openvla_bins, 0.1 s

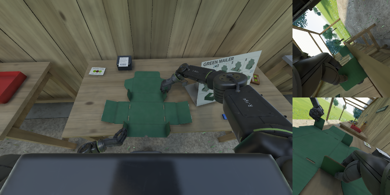R 129 -37 740, -8 71 70, -100 -7 -4, 1, tips 13 29 105, 18 42 106, 3 43 106, -10 42 103, -24 49 92. L -125 188 587, 44 -70 56, -89 -32 31, 4, tips 12 -28 105, 18 -46 106, 3 -43 105, -11 -42 103, -23 -49 92. Base. Head 0 58. Camera 1472, 0 -53 -85

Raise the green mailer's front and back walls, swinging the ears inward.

128 128 128 129 128 128 0 129 137 123 128 123 126 128 126 127 128 126 128 128 126 128 128 128 128 126 127 128 0 130 121 121 127 132 125 128 130 127 128 130 127 128 128 128 128 128 128 128 128
